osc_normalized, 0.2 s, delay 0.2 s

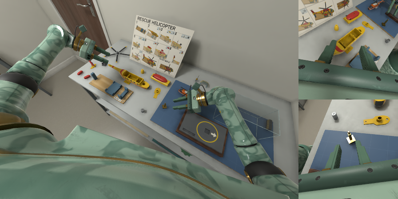R 422 -43 874, -9 78 -61, 99 11 -1, 35. L 542 401 990, 28 -77 -58, -94 -35 0, 56. Base. Head 17 59. Camera 131 20 1358, 49 15 -86, 29 -96 0

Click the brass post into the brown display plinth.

[0.018, 0.044, -0.022, 0.005, -0.013, 0.112, 0.36, 0.000, 0.000, 0.000, 0.000, 0.000, 0.000, -0.02, 0.000, 0.000, 0.000, 0.000, 0.000]
